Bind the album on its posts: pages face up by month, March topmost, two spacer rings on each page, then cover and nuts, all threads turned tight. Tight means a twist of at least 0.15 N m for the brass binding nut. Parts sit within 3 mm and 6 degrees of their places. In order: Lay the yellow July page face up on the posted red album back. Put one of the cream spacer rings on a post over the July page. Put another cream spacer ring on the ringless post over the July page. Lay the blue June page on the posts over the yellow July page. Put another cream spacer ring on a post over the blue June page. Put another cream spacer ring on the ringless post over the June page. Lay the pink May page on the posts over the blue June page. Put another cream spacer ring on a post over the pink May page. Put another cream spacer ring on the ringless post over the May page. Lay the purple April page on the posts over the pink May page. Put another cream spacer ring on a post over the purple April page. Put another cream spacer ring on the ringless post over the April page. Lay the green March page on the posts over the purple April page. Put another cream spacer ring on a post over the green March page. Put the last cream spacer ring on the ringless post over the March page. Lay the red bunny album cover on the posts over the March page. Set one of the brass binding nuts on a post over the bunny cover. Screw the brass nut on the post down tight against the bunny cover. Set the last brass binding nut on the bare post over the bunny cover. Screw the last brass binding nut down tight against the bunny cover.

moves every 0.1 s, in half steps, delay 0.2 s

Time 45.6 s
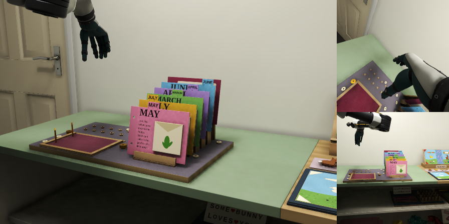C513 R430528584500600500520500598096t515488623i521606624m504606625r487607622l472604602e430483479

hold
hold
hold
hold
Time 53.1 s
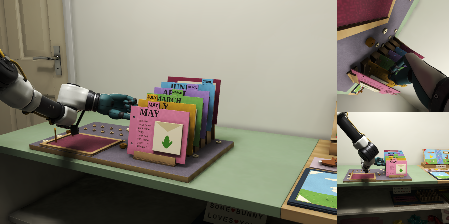C513 R478572527584518449548521585000t515540624i523552626m506552624r490540564l479539557e397527465

Rt503528487
Rr500500497
Rr500500497l500500498
hold
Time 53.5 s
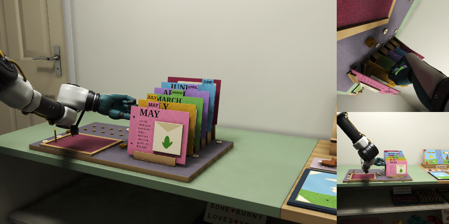C513 R478572527584518449548521585000t515540625i519551625m508551624r490540561l479539555e397527465

hold
R499492502m497490495r500501498l500501498
R499488502
R498478506
R494472511i502485493r499501499l500501499
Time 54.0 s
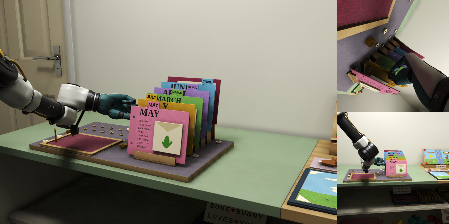C513 R478572527584518449548521585000t515540625i518551625m507551624r490540558l479540552e397527464

R480466520
R461466528
R438466541t503529486i500485494m499488493r500502499l500501500
R424468550
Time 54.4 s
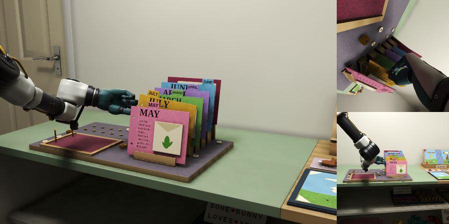C513 R476567530584518449547521586000t515541624i520552625m506552625r490541557l478541551e398526464

R416470554
R412472556m496487492
R409476556
R406480557
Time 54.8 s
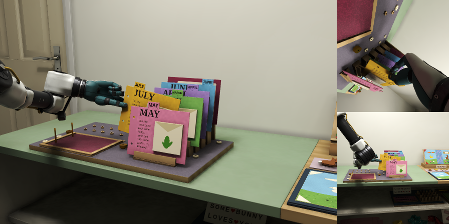C513 R462561539584518449547521586000t515540624i519551626m509551625r490543556l478542551e387535470

R403486557497500500500
R405490555496500502500
R414496547488498506500
R426500537479496514500t502529486i501484493m498488493
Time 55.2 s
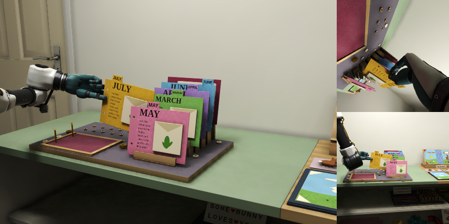C513 R444558550584518449547522585000t515541624i518552626m507551625r490543556l478542551e370544480

R442506526467494523500
R455510516457494530500
R463512512452494534500
R466512509448492536500m499489494
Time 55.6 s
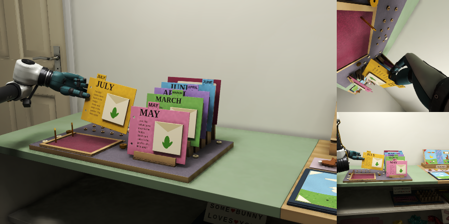C513 R431559556583519448542540582000t514541624i518552626m506551625r490543556l478542551e358546490

R466514509448492536500
R464518508446492537500
R461524511446492537500m503493496
R460530510446492537500t502529486m504495497
